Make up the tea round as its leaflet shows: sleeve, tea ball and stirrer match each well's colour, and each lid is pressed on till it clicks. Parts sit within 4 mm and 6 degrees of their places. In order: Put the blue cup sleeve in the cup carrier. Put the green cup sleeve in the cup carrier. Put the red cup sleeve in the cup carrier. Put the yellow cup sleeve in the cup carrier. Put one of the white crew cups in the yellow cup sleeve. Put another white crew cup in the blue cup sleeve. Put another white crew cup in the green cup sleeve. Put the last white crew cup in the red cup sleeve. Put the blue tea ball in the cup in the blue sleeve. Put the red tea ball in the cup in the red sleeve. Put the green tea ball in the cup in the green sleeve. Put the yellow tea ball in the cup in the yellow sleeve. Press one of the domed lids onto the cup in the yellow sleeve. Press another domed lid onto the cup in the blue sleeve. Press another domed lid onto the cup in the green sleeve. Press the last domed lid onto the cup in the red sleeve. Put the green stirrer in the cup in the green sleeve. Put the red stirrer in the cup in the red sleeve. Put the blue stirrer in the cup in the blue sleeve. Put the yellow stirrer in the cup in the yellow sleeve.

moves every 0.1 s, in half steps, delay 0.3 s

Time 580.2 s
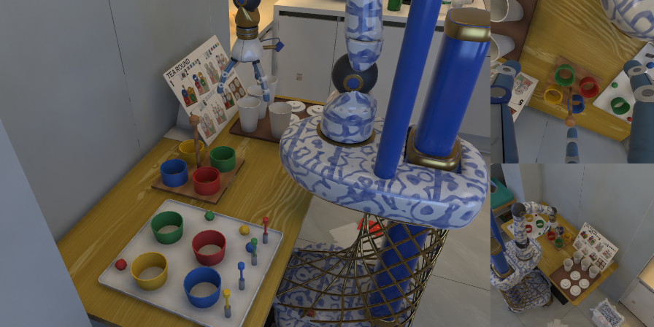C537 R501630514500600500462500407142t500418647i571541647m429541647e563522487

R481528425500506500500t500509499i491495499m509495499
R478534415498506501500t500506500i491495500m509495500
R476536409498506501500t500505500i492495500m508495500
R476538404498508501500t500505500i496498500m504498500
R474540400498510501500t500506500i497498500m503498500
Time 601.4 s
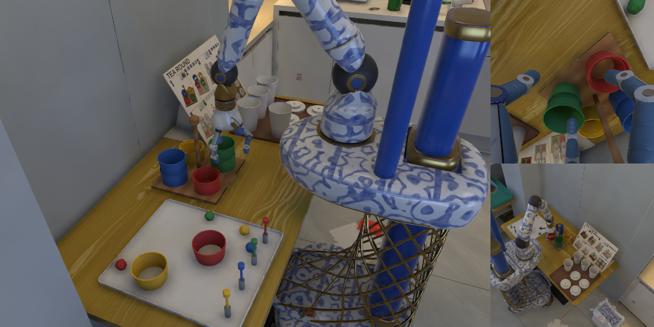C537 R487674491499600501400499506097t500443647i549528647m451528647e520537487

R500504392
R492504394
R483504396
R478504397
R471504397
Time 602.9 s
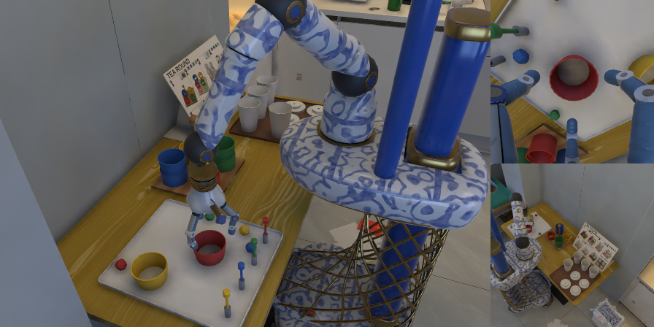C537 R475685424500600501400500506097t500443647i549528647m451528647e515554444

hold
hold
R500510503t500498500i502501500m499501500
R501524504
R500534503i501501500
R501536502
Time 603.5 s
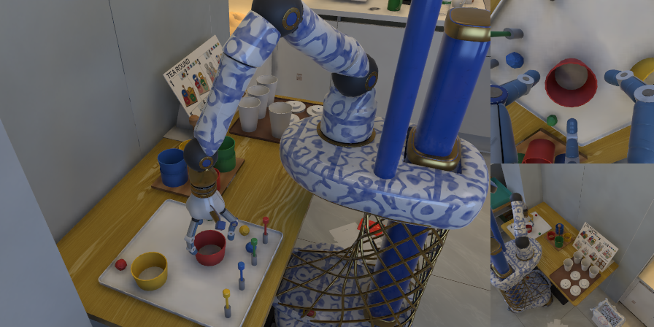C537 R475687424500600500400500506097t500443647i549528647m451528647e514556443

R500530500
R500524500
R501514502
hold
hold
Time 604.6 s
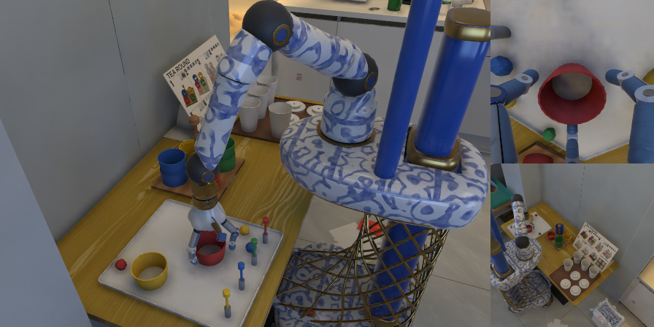C537 R475696424500600500400500506095t500445647i548528647m452528647e510562442

Rt500503499i496498499m504498499
Rt500507499i491495499m509495499
Rt500510499i488493498m512493498
R500490500
R500474500t500508499
R499458511500504500500
R497450525500510500500
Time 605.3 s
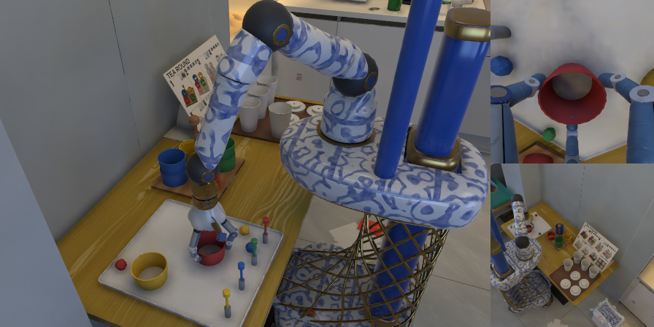C537 R475696424500600500400500506079t500453647i541524646m458524646e510561442

R496450547500514500500
R494456569500518500500
R492462586499524498500
R491470597500526497500
R490476603502528499500
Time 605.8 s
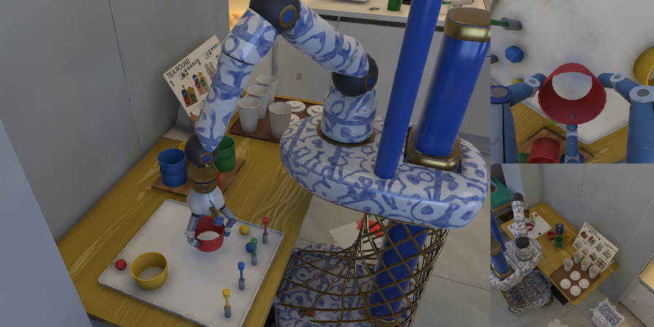C537 R475685432499600500401499514079t500453647i541523646m458524646e514551449

R492478604500528500500
R492480604500528500500
R490484606502528499500
R489488601502528499500
R490492593500524500500
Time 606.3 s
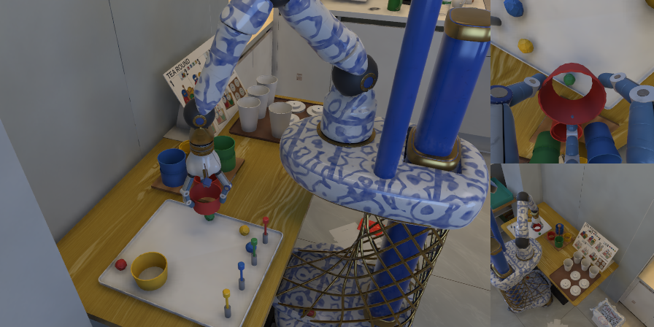C537 R472677458499600499408500538079t500453647i541523646m458524646e514544465

R491496584500520500500
R492500573502516499500
R492506557503512500500e490508516
R494512541501508502500
R496512524500506500500
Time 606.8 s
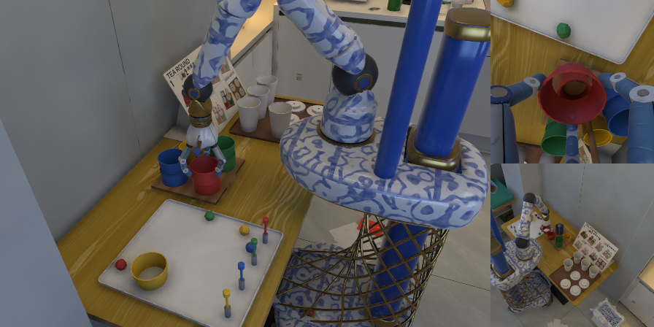C537 R469675483500600499418500558079t500453647i541523646m458524646e512544477

hold
hold
hold
R500500500
R500502500
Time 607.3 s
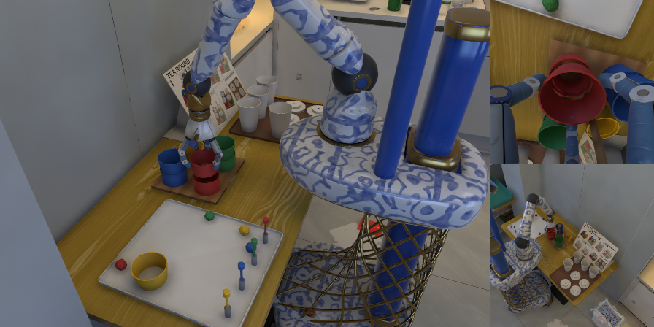C537 R468677491500600500422500563079t500453647i541523646m458524646e510545479

R501508502
R505516503
R505524503
R503526500
R500522500
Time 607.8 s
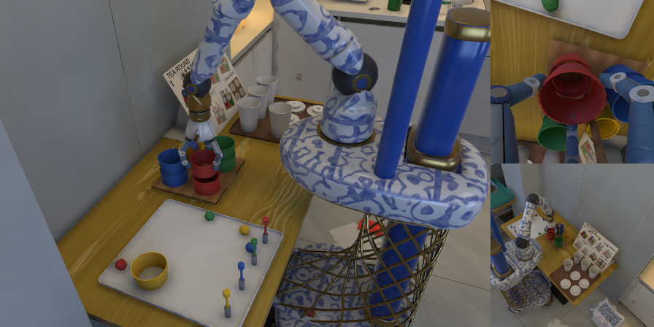C537 R468679491500600500422500563079t500453647i541523646m458524646e509546480

R500518500
hold
R500504500
hold
hold
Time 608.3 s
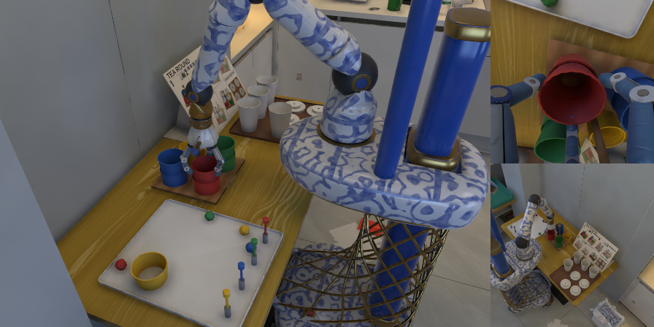C537 R468684491500600500422500563079t500453646i541523646m459523646e506549481

Rt500504500i495497500m505497500
Rt500501500i499500500m500500501
Rt500499500i501500500m499500500
Rt500498500i501501500m499501500
Rt500498500i502501500m499501500
Rt500497500i502501500m498501500
Rt500492500i507504500m494504500
Rt500493500
hold
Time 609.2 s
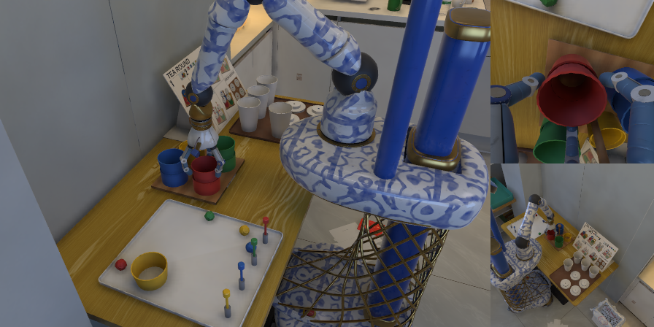C537 R468684491500600500422500563084t500450647i543524646m456525647e505550481

hold
R500490500
R500472500
R499456493
R498448481
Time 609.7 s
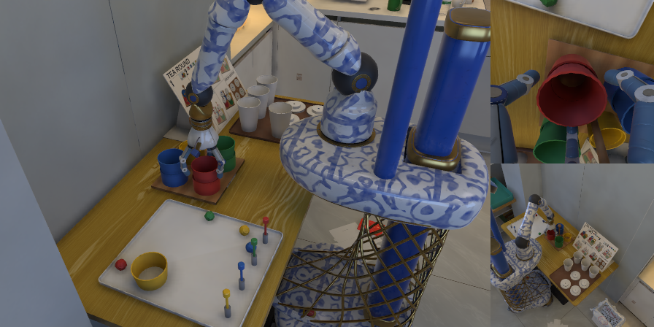C537 R468684491500600500422500563098t500443647i549528646m451528647e506549481

R490454459
R482470433
R473486412
R468496403
R465504400
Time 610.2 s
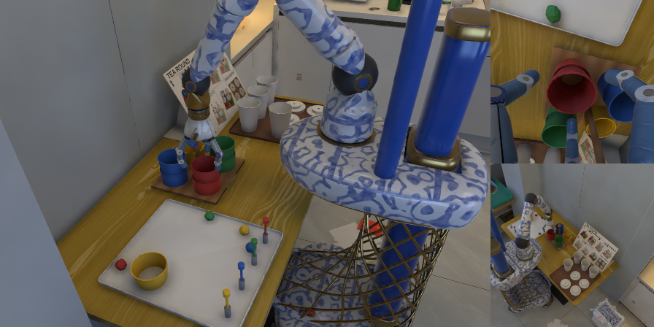C537 R466672482500600500422500563098t500443647i549528646m451528647e513543474

R464508398
R464512398
R465514400
R464514401
R464516401
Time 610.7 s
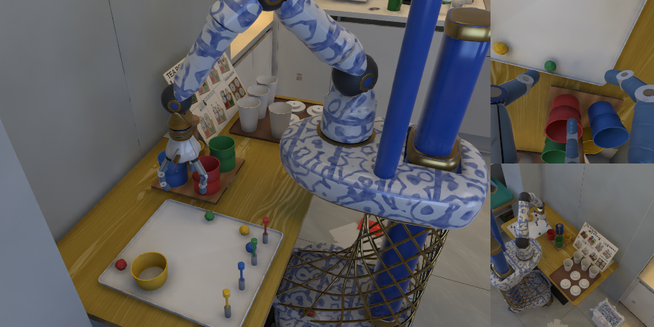C537 R456674453501600500422500563098t500443647i549528646m451528647e511550459

R465518400
R465518400
R465520405
R467520411
R471520423
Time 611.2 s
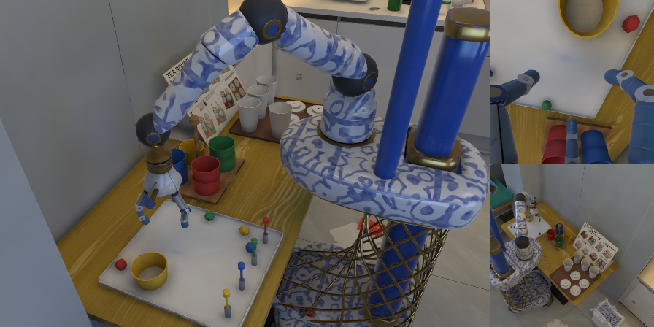C537 R448678428501600501422500563098t500443647i549528646m451528647e507563445

R477520436
R481522451
R487524464
R492518478500498503500
hold
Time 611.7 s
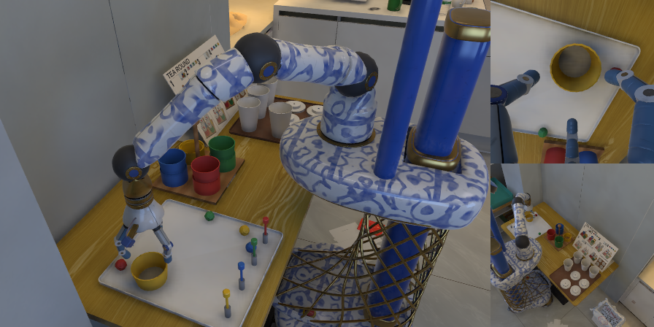C537 R441684409501600501422500563098t500443647i549528646m451528647e504578436

R500500500498500501500
hold
hold
R498512501t500498500i501501500m498501500
R497526503
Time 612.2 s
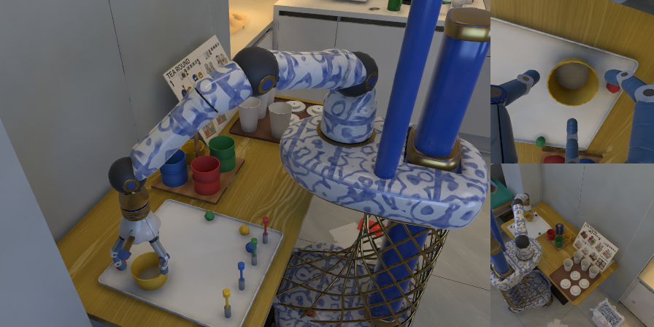C537 R440686406500600500422500563098t500443647i549528646m451528647e504581435

R497536503t500499500m499501500
R498536501
R500532500
R500526500
hold
